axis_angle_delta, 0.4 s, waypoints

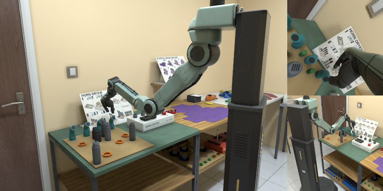R 801 -156 158, -3 -32 -95, 99 -14 1, 19, tips 20 29 149, 20 82 150, 8 53 90, -13 49 80. Base. Camera -232 968 584, 54 -82 -21, -84 -55 -2

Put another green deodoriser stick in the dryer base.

position: 4.3 10.2 -0.1; rotation: -0.11 0.08 0.99 9.3; gripper: 1.7; thumb: 0.0 0.2 -0.1; index: 0.0 0.0 0.0; middle: -0.1 0.0 0.0; ring: 0.0 -0.1 0.0
base: 0.0 0.0 0.0
